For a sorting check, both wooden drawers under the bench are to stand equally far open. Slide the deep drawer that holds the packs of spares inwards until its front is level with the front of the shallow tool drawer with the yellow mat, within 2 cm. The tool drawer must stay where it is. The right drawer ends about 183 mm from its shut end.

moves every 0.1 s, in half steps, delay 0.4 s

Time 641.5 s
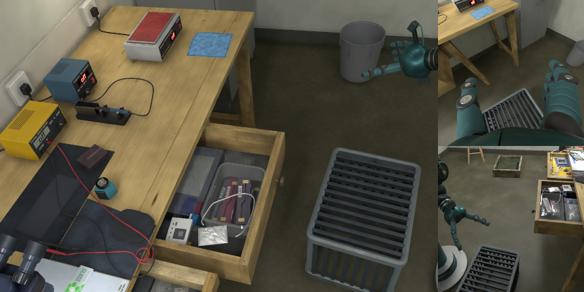C547 R597705506440550563576512563126t500424645i535574647m512574647r488574647l465574647

hold
R491502491498498500500
R475504474496496497500
R458508456495494495500
R446510438493492495500
R442512425491492493500
R438512414491490493500
R436514410491490493500
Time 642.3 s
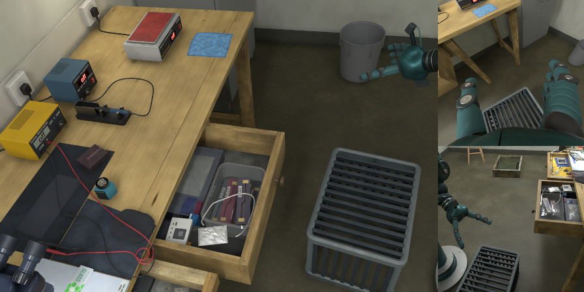C547 R594705503440552561575512565126t500424645i535574647m512574647r488574647l465574647

R439514406489490492500
R443514405489490492500
R444512401489488492500
R448514401489488492500
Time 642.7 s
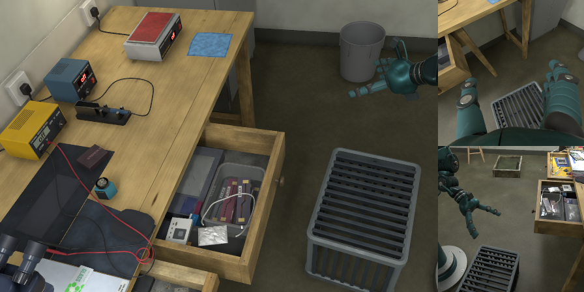C547 R584708490439557555573512568126t500424645i535574647m512574647r488574647l465574647

R450512400489488492500
R452514402489488492500
R450514400489488492500
R452512402491490493500
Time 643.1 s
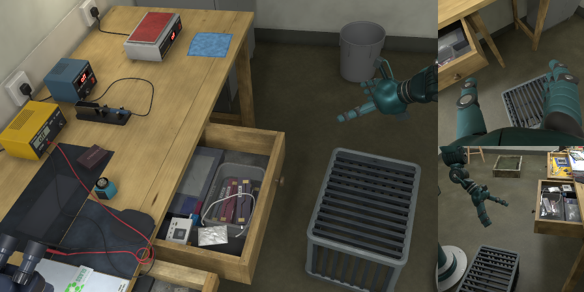C547 R570711468438565545568514572126t500424645i535574647m512574647r488574647l465574647

R450512396489490492500
R452514400489490492500
R450514400489488492500
R448516399489488492500
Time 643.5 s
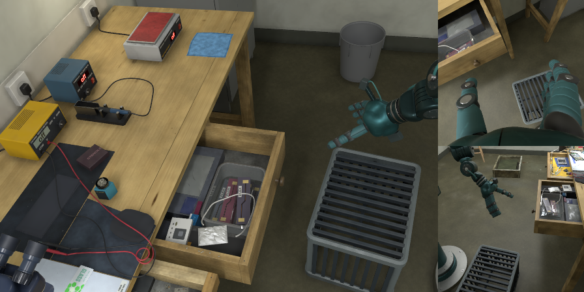C547 R560714448439571536563516576126t500424645i535574647m512574647r488574647l465574647

R447514403489488492500
R445516407489490492500
R441518407491490493500
R434520410491488493500
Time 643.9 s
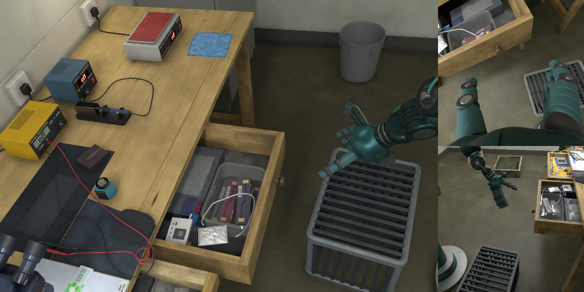C547 R550717427441576526558518579126t500424645i535574647m512574647r488574647l465574647

R429522415489488492500
R427520431489490492500
R427520443491490495500
R435516460492492497500
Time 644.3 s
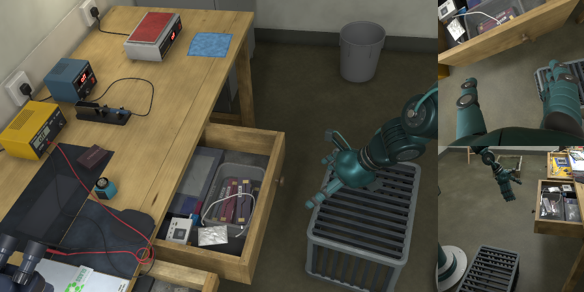C547 R538720408444581517554520582126t500424645i535574647m512574647r488574647l465574647

R447514476494494497500
R465508489496496497500
hold
hold
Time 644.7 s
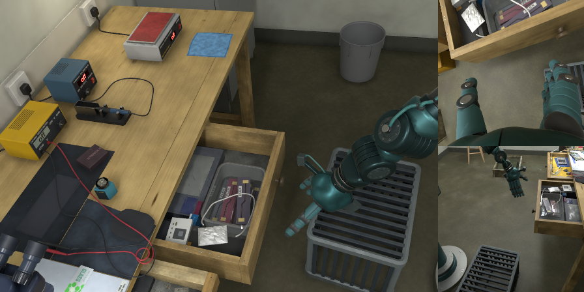C547 R525724396447584508549523584126t500424645i535574647m512574647r488574647l465574647

R500500500
hold
R498504500
R492516503
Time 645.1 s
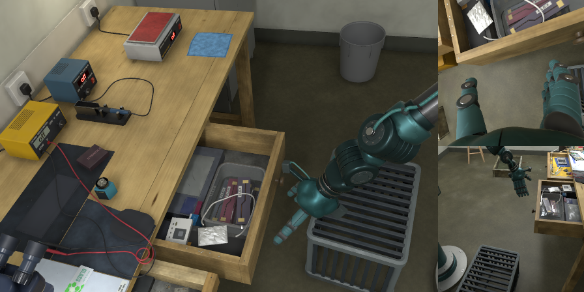C547 R518726392448585505547524585126t500424645i535574647m512574647r488574647l465574647

R483532506498500500500
R476546511
R468552512
R464550513
R462538513
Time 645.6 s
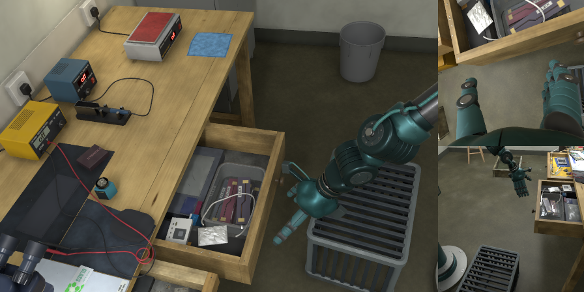C547 R517727392448585505547524585126t500424645i535574647m512574647r488574647l465574647

R462524513
R460514512
R460506512
R458500514
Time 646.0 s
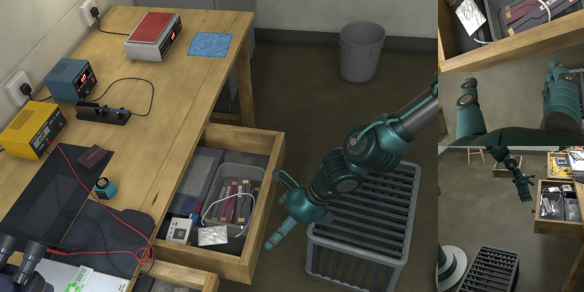C547 R511737395448585504547525585126t500424645i535574647m512574647r488574647l465574647

R456498514
R454498513
R453498515
R456498514
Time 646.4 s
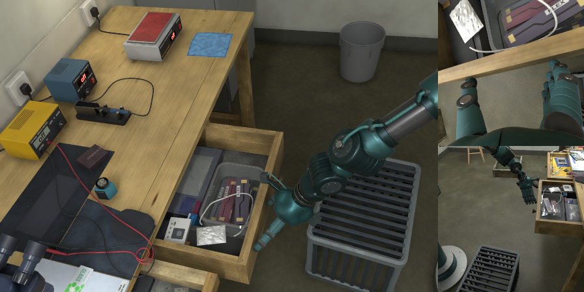C547 R504740397448585503546525585126t500424644i535574647m512574647r488574647l465574647

R462498513
R466498511
R473498508
R479498507
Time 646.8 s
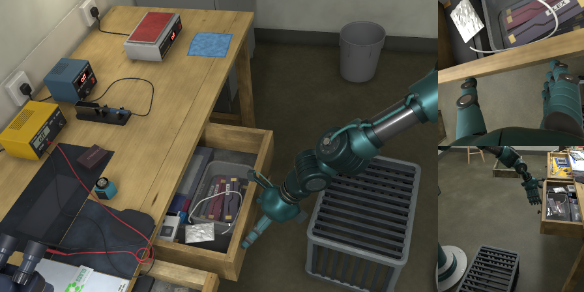C547 R496740399448585502545525586126t500424644i535574647m512574647r488574647l465574647

R485498504
hold
hold
R498498502
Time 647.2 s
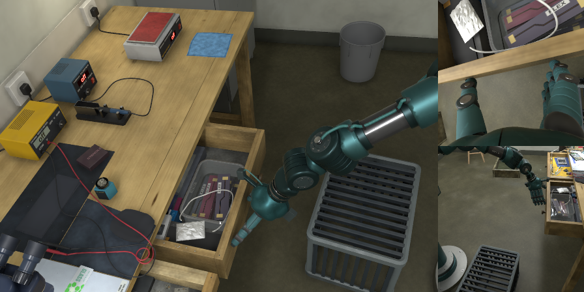C547 R491740401448585502545525586126t500424644i535574647m512574647r488574647l465574647

R517498496
R542494488
R574488476
R593478473
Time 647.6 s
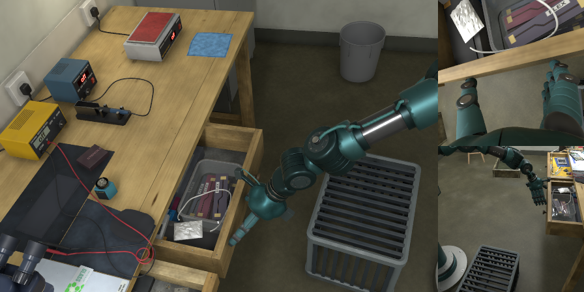C547 R489740401448585502545525586126t500424644i535574647m512574647r488574647l465574647

R597468472
R589462474
R568464479
R549470485
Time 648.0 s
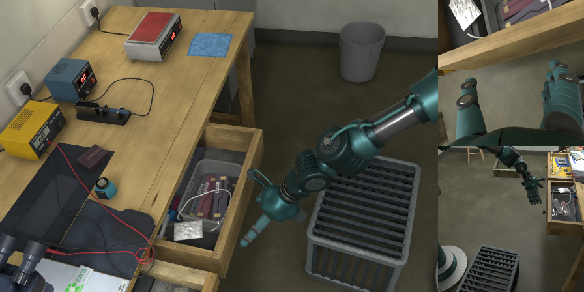C547 R499739398447585504547525585126t500424644i535574647m512574647r488574647l465574647

R525482494
hold
hold
hold
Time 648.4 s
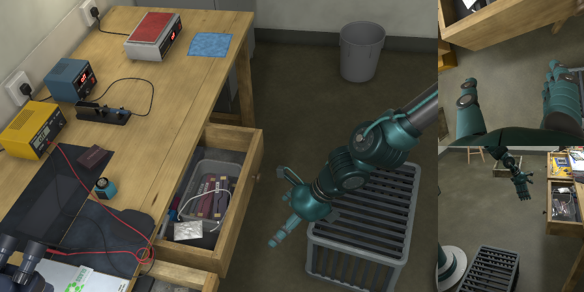C547 R515732394447585504547525585126t500424644i535574647m512574647r488574647l465574647

R500500500
hold
hold
hold
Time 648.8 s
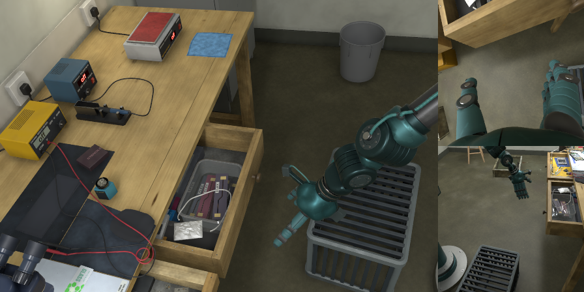C547 R517730393448585504547525585126t500424644i535574647m512574647r488574647l465574647

hold
hold
hold
hold
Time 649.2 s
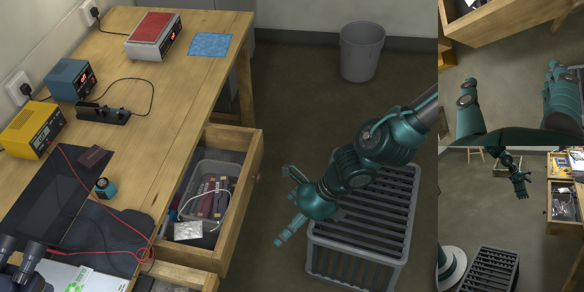C547 R517730393448585504547525585126t500424644i535574647m512574647r488574647l465574647

hold
hold
hold
hold
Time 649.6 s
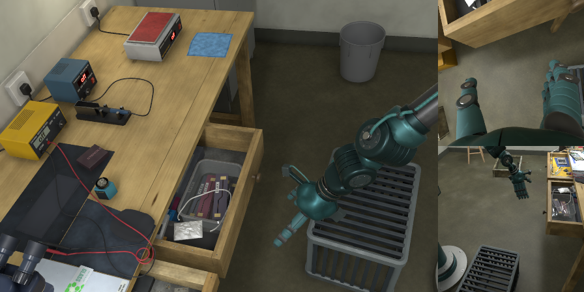C547 R517730393448585504547525585126t500424644i535574647m512574647r488574647l465574647

done
